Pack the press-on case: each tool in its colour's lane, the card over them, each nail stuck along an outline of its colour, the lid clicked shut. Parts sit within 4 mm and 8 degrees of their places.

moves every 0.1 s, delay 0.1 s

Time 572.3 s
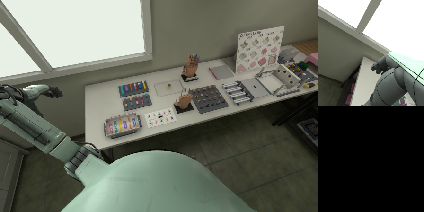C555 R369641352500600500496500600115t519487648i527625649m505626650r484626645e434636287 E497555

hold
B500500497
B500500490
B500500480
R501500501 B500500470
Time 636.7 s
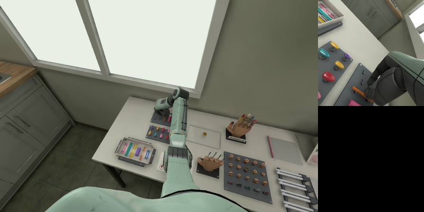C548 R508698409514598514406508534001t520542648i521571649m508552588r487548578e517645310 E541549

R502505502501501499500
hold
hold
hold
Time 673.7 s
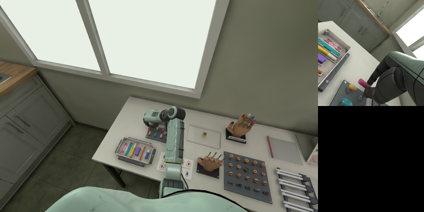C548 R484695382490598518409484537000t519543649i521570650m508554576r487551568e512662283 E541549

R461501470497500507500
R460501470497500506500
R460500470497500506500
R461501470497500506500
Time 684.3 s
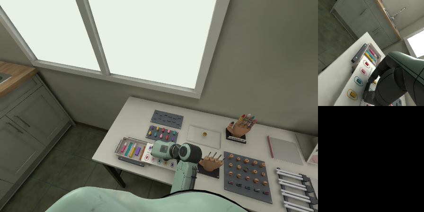C548 R500694336505596529405496531012t519534648i521578650m508554577r487552568e505669238 E541549

R454501516503499502500
R454501517
R454501516502499501500i502486496
R457501515503499501500
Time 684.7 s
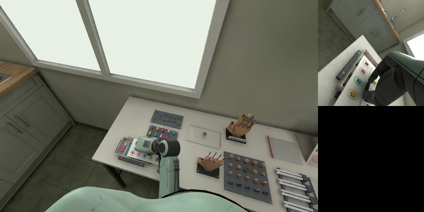C548 R479695343504595531405494530012t519535649i521579650m508554576r487552568e507670239 E541549

R463502513
R473504509502500502500
R484505505
R493505502
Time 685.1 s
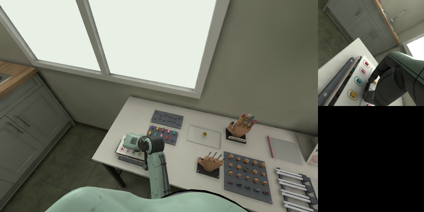C548 R465696348503594533405493529012t519535649i521578650m508554576r487552568e508670244 E541549

Rt501511497i501489497
Rt501507498i501493498
Rt501506499i501494499m500500501
Rr500499501
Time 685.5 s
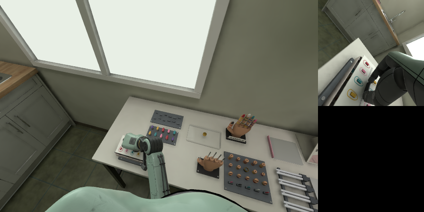C548 R464697349502594534405492529013t519534649i521579650m508554576r487552568e507670244 E541549

R500503501m500500502r500499502
R500506501
R501507501501500499500
R501505500
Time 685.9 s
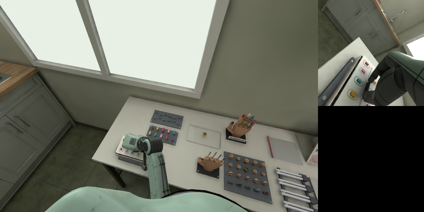C548 R464698349502594534405492529013t520534649i521579651m508554578r487551569e507670244 E541549

R502503499
R503501498
R502501498499500499500
R500501498499500497500
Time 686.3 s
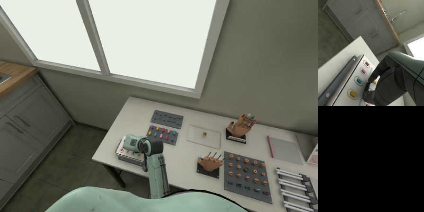C548 R465700349503594535405493529013t520534649i521579651m508554578r487551570e508670243 E541549

R498501498499500497500
R498501498499500498500
R499501500497500500500
R500503502495500501500
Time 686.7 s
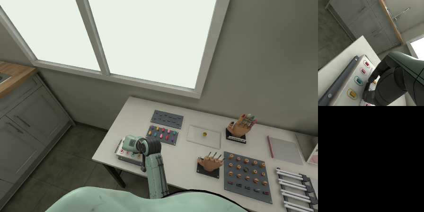C548 R464701348507594533404497529013t520534649i521579651m508554578r487551570e508670243 E541549

R500504503495500501500
R500503504496500501500
R500502503498500501500
hold
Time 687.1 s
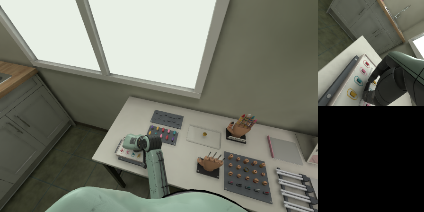C548 R464702349505596526405497530013t520534649i521579651m508554578r487551570e507670248 E541549

R500502500t500507498i501492498
Rt500508498
Rt500507498
Rt500508498i500491498m500500499r500501499
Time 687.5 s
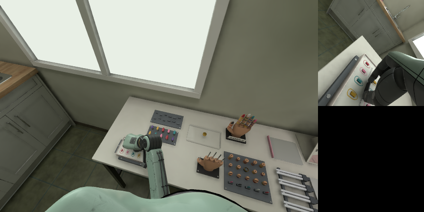C548 R464702349505596526405497530013t520534649i521579650m508554578r487551570e507670248 E541549

Rt500510498i501490498
R500500500i501490497m500500498r500501498
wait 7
Rt500507498i501493498
Rt500502500i500498500
Rt500499500i500501500
hold
Rt500499500i500501500
Rt500499500
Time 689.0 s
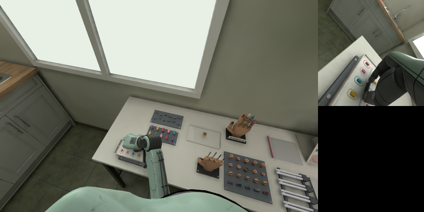C548 R464702349505596526405497530015t519533649i520581650m508554576r486552568e507670248 E541549

R500500500t500496500i499503500
Rt500493500i499504500m500499504r500498504
Rm500500507r500497507
Rt501495500i500501500m500500507r500497508
Rm500500504r500499507
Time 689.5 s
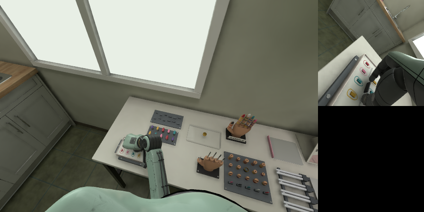C548 R464702349505596526405497530023t519527649i520585650m508553581r487549573e507670248 E541549

Rm500500503r500500505
Rm500500503
Rt501500500r500500502
Rm500500503
Rt501501500
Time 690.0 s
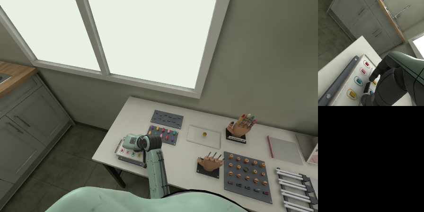C548 R464702349505596526405497530024t520526649i520585650m508553586r487549579e507670248 E541549

Rm500500503
R500499500t500502499
R501494501
R503490505502501500500t499502500i500496500m500500501
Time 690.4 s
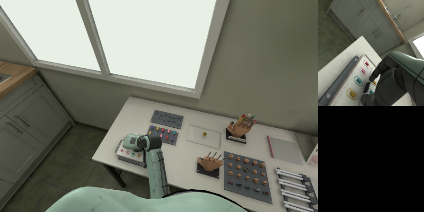C548 R464702349505596526405497530022t520527648i520584650m508553589r487549579e507670248 E541549

R511490517503502501500t500505501i501494500
R519492529503502501500t500508501i501494500
R525496539504502500500t500509500i501493500
R528499543504502500500t499505500
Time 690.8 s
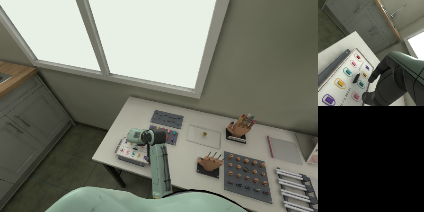C548 R470697359504595530405494532013t520533649i521579650m508553589r487549579e506669253 E541549

R529500545504502500500t500501499i500498499
R528499543504502500500t500505499i500494499m500500499r500500499
R525500537504502500500t500501500i500499500m499500500r500500501
R520501531504502500500t500501500i500499500r500499500
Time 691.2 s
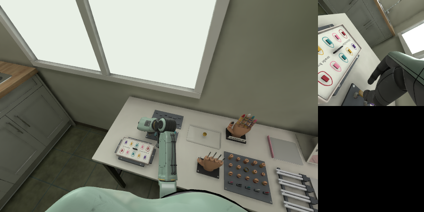C548 R483697378505593535406492534005t520538648i521573650m508553589r487549579e508667267 E541549

R513501521503501500500t501505499i501495499m500500498r500500498
R508501511502501500500t500500501i500501500m500500501r500501500
R503501504502501500500t500499500r500500501
hold
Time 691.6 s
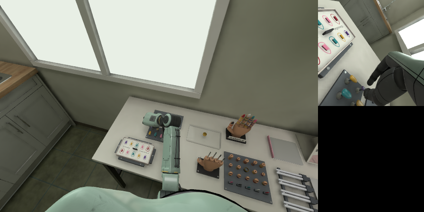C548 R489698386505592538407490535002t520540648i522571650m508553589r487549579e510665274 E541549

Rt500499500
hold
R500501500
R500505500
R500509500
